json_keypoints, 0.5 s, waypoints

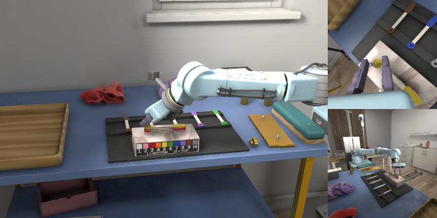R 836 125 97, 57 -42 -71, -62 -78 -3, 29. Camera 960 1059 547, -16 -90 -41, -99 17 1
{"arm": {"points": [768.6, 175.1, 182.1, 851.5, 144.2, 97.5, 821.4, 106.0, 96.0]}}

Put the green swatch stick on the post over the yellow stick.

{"arm": {"points": [740.7, 162.7, 223.4, 827.8, 155.4, 137.7, 809.5, 110.3, 136.7]}}
